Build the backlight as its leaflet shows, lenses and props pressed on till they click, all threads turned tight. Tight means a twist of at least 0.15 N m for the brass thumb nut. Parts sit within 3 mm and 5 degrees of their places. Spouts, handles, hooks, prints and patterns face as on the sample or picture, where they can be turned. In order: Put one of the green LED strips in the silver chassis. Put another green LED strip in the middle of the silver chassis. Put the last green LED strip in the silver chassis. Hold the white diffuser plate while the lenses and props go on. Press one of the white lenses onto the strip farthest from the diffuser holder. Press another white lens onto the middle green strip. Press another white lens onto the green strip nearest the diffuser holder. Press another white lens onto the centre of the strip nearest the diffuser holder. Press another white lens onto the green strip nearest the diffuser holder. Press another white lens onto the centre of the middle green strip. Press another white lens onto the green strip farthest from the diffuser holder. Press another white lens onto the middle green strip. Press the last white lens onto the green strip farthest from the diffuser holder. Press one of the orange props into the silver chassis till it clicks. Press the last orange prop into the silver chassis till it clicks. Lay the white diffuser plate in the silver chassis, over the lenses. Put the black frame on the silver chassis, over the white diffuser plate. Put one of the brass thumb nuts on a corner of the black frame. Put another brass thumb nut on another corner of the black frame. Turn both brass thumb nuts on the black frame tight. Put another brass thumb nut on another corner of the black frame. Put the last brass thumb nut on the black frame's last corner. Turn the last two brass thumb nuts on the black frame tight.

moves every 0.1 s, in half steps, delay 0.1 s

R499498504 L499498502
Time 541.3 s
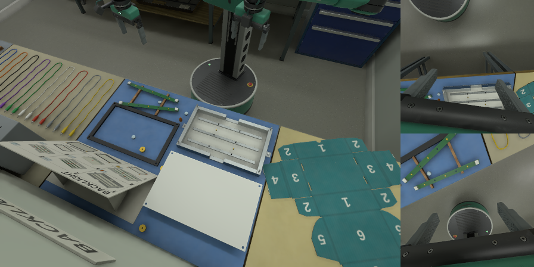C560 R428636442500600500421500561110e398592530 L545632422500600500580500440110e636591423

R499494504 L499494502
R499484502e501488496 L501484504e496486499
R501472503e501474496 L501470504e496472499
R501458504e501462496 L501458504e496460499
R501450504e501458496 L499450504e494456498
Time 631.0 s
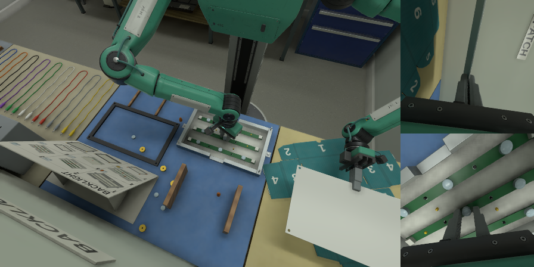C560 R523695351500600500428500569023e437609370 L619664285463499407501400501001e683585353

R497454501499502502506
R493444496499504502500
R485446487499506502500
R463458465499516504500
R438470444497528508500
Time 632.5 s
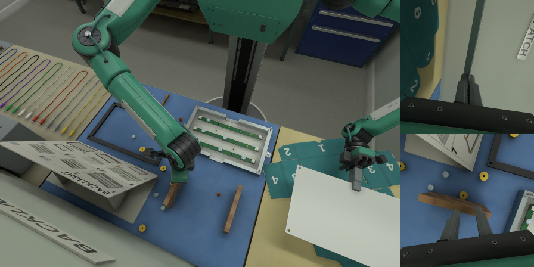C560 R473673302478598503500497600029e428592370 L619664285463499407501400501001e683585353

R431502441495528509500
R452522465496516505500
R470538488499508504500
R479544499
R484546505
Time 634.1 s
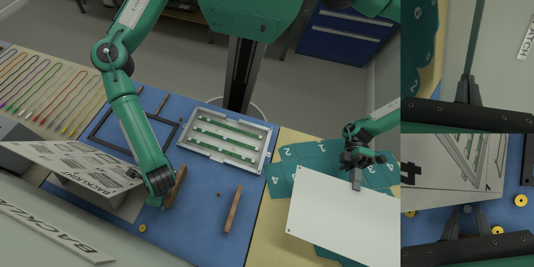C560 R454694292473596504519501598029e436602368 L619664285463499407501400501001e683585353

R494514504
hold
R499498502
R499498502500500500471
hold
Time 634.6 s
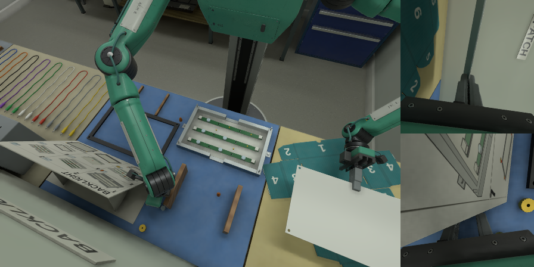C560 R452698292473596504519501598029e437605369 L619664285463499407501400501001e683585353

hold
hold
hold
hold
R508470503
R516442501
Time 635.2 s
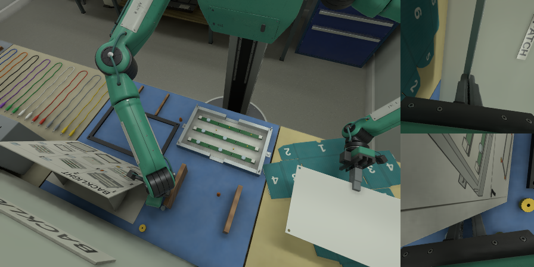C560 R453697292473596505519501598015e437605369 L619664285463499407501400501001e683585353

R521420499
R523414501
R528412505500498500500
R537422516500492500500
R553450543500480500500
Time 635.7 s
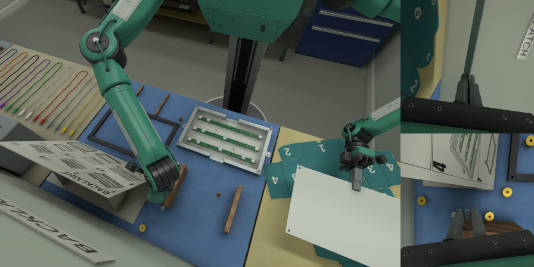C560 R459677292473596503517501599015e432594368 L619664285463499407501400501001e683585353

R570480569500468500500
R578504589500460500500
R583514595503458499500
R584520597503456499500
R586520598500456500500e508506496
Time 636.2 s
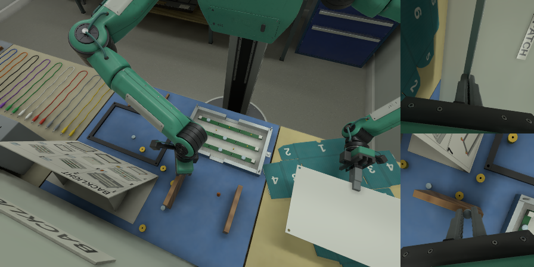C560 R479674311473596495485501599015e426590371 L619664286463499407501400501001e683585353

R586520598500456500500
R586520598500456500500
R586520598502456501500
R586518598502456501500
R586518596501456498500
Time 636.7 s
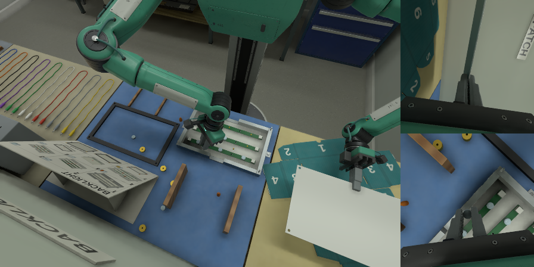C560 R502680336476596484447501585015e430593369 L619664285463499407501400501001e683585353

R584520597501456498500
R583520595500458500500
R578518589500460500500
R563520571500468500500
R543520550500478500500
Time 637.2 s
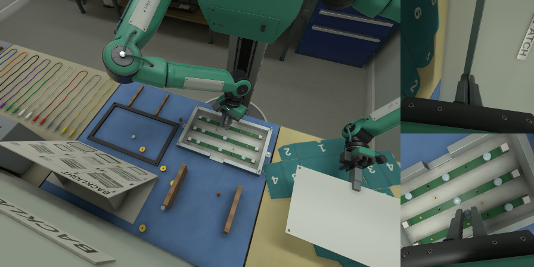C560 R524685360484596477419501559015e444600363 L619664285463499407501400501001e683585353

R521512526500488500500
R505504510
hold
hold
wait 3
R498500499
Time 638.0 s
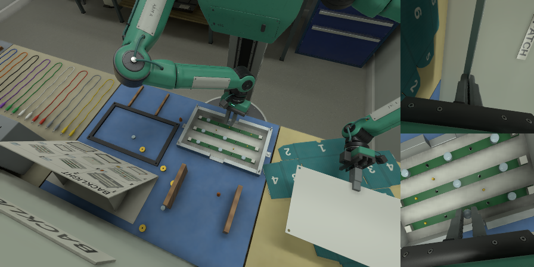C560 R528688364486596475415501553015e450603362 L619664285463499407501400501001e683585353

hold
hold
hold
R502514501502500501500
R504528499
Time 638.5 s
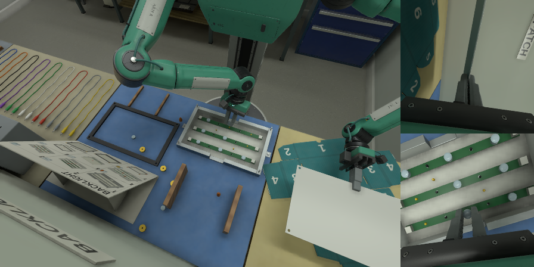C560 R528688364486596475415501553015e450603362 L619664285463499407501400501001e683585353

R504528501503500499500
R501520503
R499516502
R499512502
R499510502
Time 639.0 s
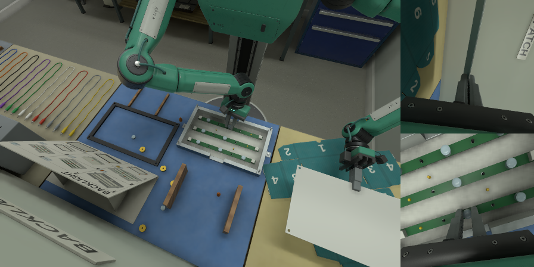C560 R528695363486596477415500553015e451606363 L619664285463499407501400501001e683585353

R499512502
R499516502
R499522502
hold
R499520502
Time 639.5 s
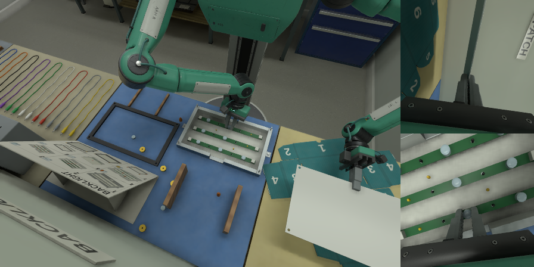C560 R528695363485596476415500553016e452607363 L619664286463499407501400501001e683585352

R499510502
R499500502
R499498502
hold
hold
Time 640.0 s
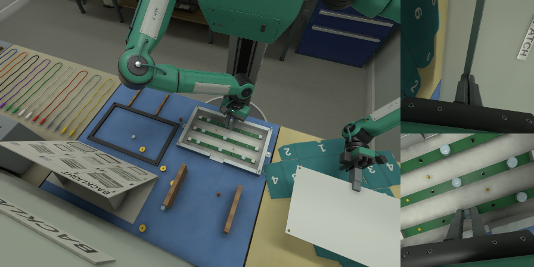C560 R528695363486596477415500553016e451607363 L619664285463499407501400501001e683585353

hold
R499498502498500499510
R499498502500500500508
hold
R499498502
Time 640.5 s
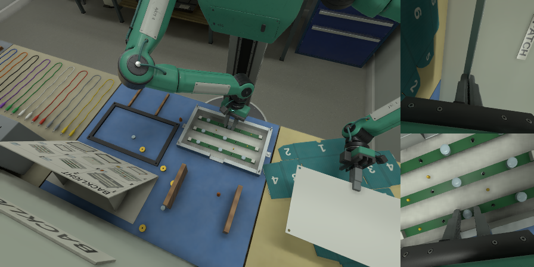C560 R528695363486596477415500553023e451607363 L619664285463499407501400501001e683585353

R499494504
R501476509
R498458512500500500506
R476458509
R444470503503498499500
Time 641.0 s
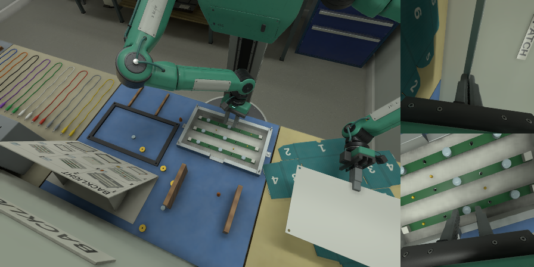C560 R528689365486596477415500553030e451604362 L619664285463499407501400501001e683585353

R406484497506496496500
R380494492508496494500
R368500490508496494500
R367500490509494497500
R367500490509494497500
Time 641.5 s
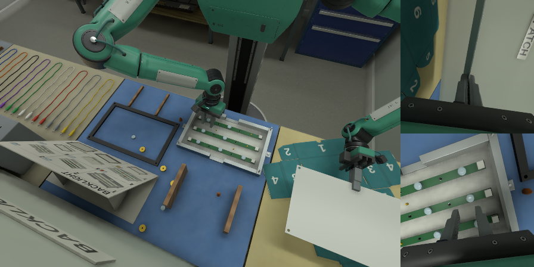C560 R501687363491598482413501550030e426593372 L619664285463499407501400501001e683585353

R368498490508494496500e397456590
R367500490508494494500e402472605
R365500489510496495500e411492616
R365500489509496497500e430488605
R366500492508494496500e447476590
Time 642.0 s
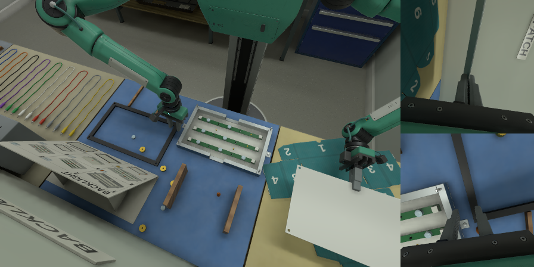C560 R465687359495599490411500545030e399583397 L619664286463499407501400501001e683585353

R367500488508494496500e457486587
R367500488508494496500e466492577
R368502492509494497500
R377502491508494496500
R414522493505496497500
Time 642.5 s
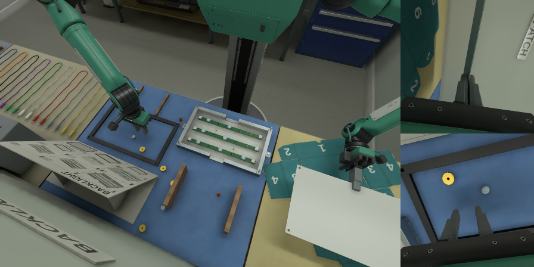C560 R430687356500600498409500541030e388579419 L619664286463499407501400501001e683585353

R455540496
R485532499
R497512501
hold
hold
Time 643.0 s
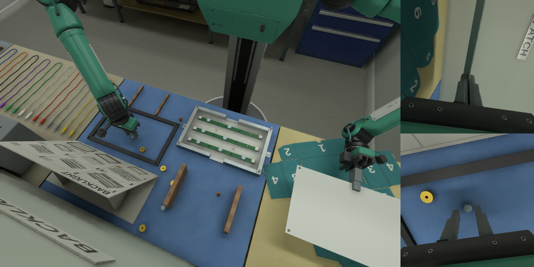C560 R421693355500600499408501540030e387581421 L619664285463499407501400501001e683585353

hold
R497510501500498500500
R496520501
R497524503
R499520504
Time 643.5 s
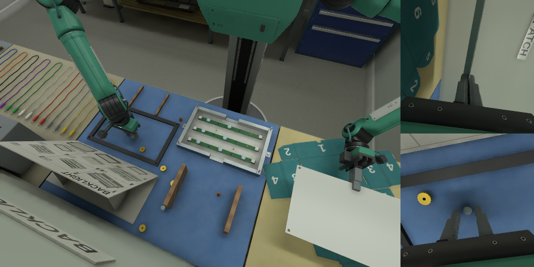C560 R421696355500600500408501539030e388582421 L619664285463499407501400501001e683585353

R499512502
hold
hold
R501498503500498500471
hold
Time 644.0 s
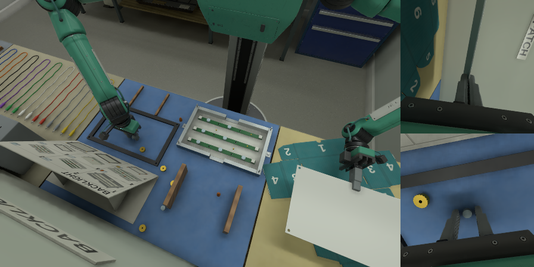C560 R421698355500600500408500539028e388584420 L619664285463499407501400501001e683585353

R499498502500500500500
hold
hold
hold
R499476502
R499452502
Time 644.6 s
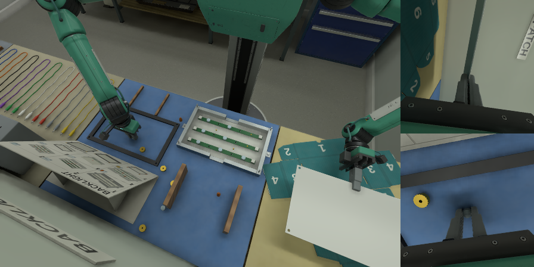C560 R421698355500600500408500538016e388584420 L619664285463499407501400501001e683585353

R499438502
R506440502e495470509
R519444500e498470499
R540456499
R576476493
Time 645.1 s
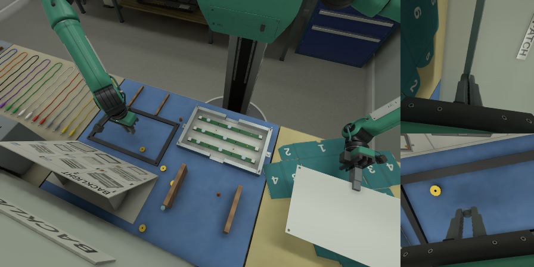C560 R424683355500600500408500538016e386577423 L619664286463499407501400501001e683585353

R607492489
R628502488
R635506487e543518407
R635506486
R635504487
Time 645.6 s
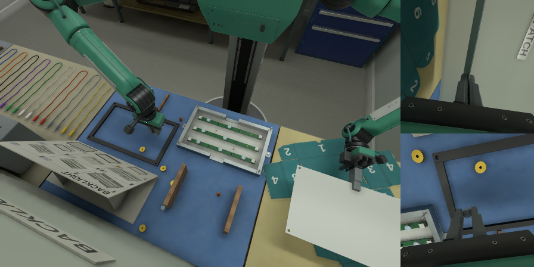C560 R454682351500600500408500538016e393579407 L619664285463499407501400501001e683585353

R637504488
R637506488
R635506486
R635506487e594530413
R635504487
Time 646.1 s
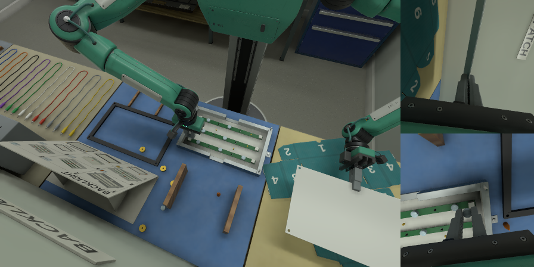C560 R490684347500600500408500538016e411587383 L619664285463499407501400501001e683585353

R635504487
R635504486
R635504487
R633504487
R626506489
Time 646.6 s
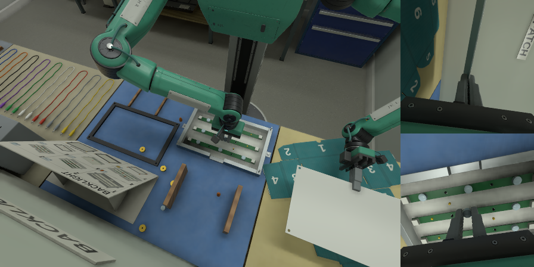C560 R526686343500600500408500538016e439595365 L619664285463499407501400501001e683585353

R600510491497500501500
R570512493
R535508497
R510502501
hold
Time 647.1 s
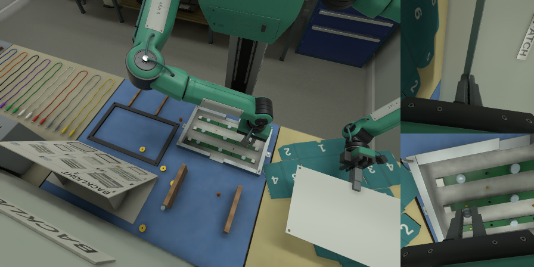C560 R546688341499600500408500539016e460601358 L619664285463499407501400501001e683585353

hold
R499512502501500498500
R502526501
R500528500
R500522500
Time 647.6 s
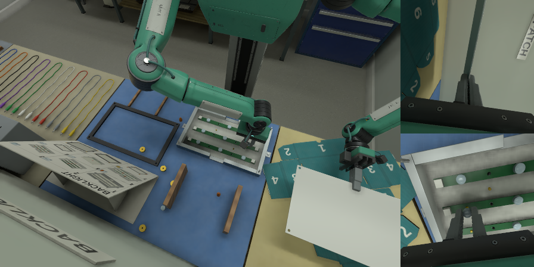C560 R546692341500600500408500539016e460603359 L619664285463499407501400501001e683585353

R499516504
R499512504
R497510501
R497512501
R497514501500502500500
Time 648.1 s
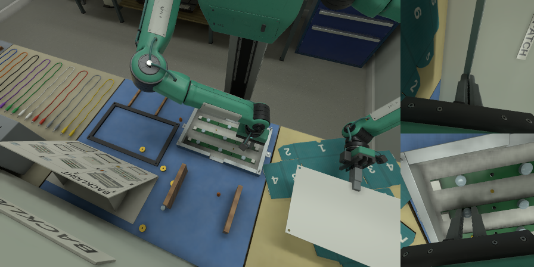C560 R546695341501600500408501538016e461605359 L619664286463499407501400501001e683585353

R497520501
hold
R497518501
R497508501
R497498501
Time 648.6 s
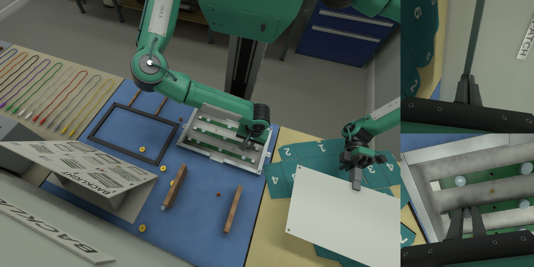C560 R546696341500600500408500539016e462605360 L619664286463499407501400501001e683585352

R497496501
hold
hold
R499496504
hold
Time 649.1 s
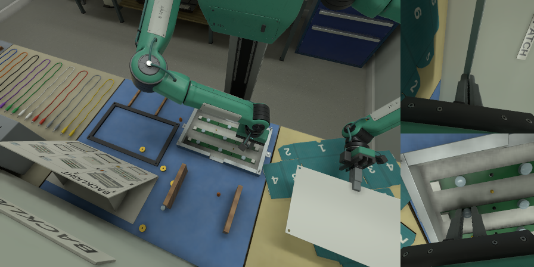C560 R546695340501600500408501539016e461605359 L619664285463499407501400501001e683585353

hold
hold
R499498502500500500510
R499498502500500500507
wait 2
R499486502
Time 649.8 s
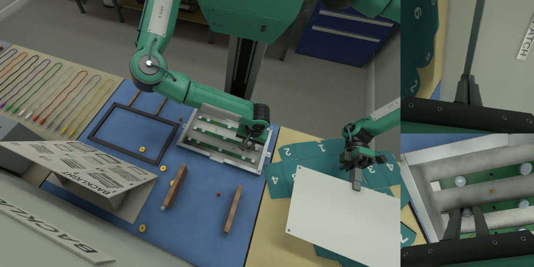C560 R546695340501600500408500539023e461605359 L619664285463499407501400501001e683585353

R497464501
R487450494500504500506
R473450485500510500500
R450454467500520500500
R425458448500530500500
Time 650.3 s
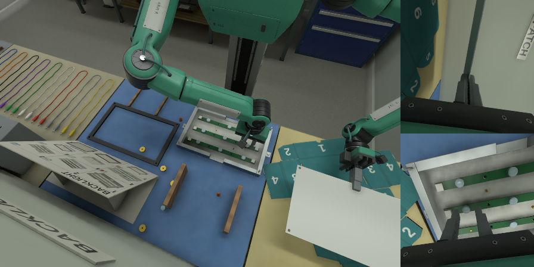C560 R543687339501600500409500542029e458600359 L619664285463499407501400501001e683585353

R406458433500538500500
R399458431500540500500
R399456429500542500500
R399456429500542500500
R399454429499542502500
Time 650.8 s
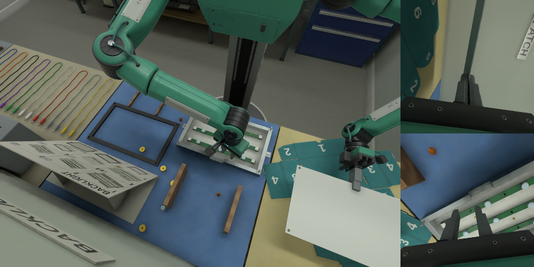C560 R520676322501600500428500569029e441592363 L619664285463499407501400501001e683585353

R399456429499542502500
R397456428500542500500
R397456428498542499500
R397456428500540500500
R399456429499540502500
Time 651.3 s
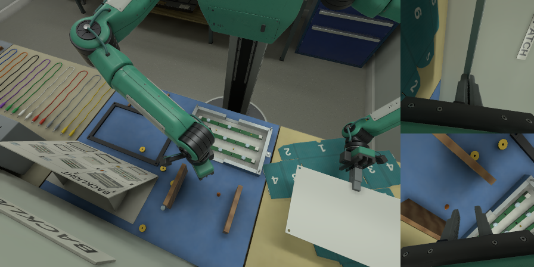C560 R493664302501600500459500591029e430586367 L619664285463499407501400501001e683585353

R399458429499542502500
R399460429499542502500
R407480436498538499500
R426516448498530499500
R452550467499520502500
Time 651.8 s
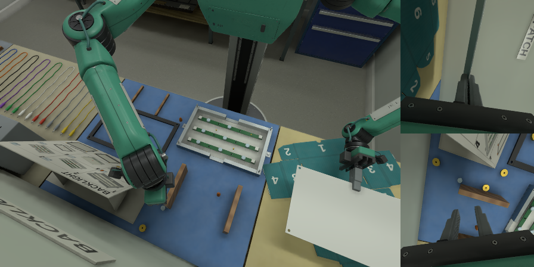C560 R467655283501600500495500600029e429582367 L619664285463499407501400501001e683585353

R477572486
R494582498
R499584504
R501584504498500499500
R501584504
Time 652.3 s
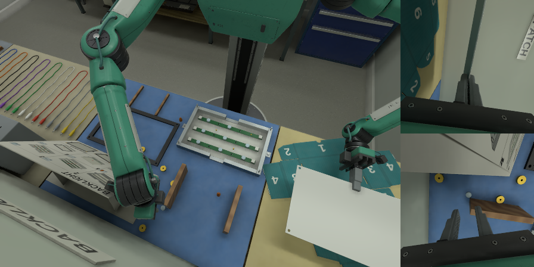C560 R460673278500600501504499600029e436592365 L619664285463499407501400501001e683585353

R501580504
R501570503
R499550502
R499522504
hold
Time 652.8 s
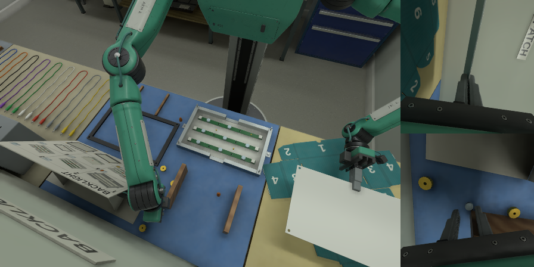C560 R461693279501600500505500600029e445604364 L619664285463499407501400501001e683585353

hold
hold
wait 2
R501496503
hold
R501496504
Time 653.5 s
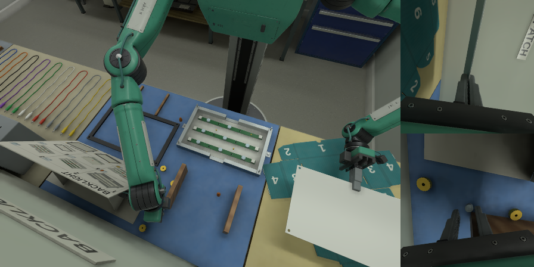C560 R461693279500600500505500600029e445604365 L619664285463499407501400501001e683585353

hold
hold
R496508507
R493518508
R495522509499500502500
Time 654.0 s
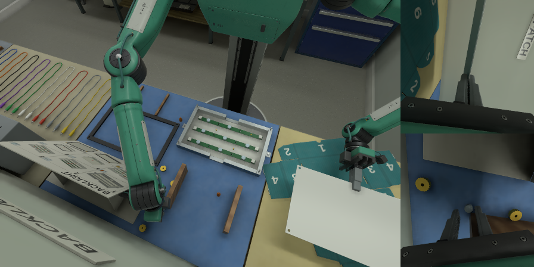C560 R460695279500600500505500600029e445604365 L619664285463499407501400501001e683585353

R498518506
R499512504
hold
hold
R499496504498500499471
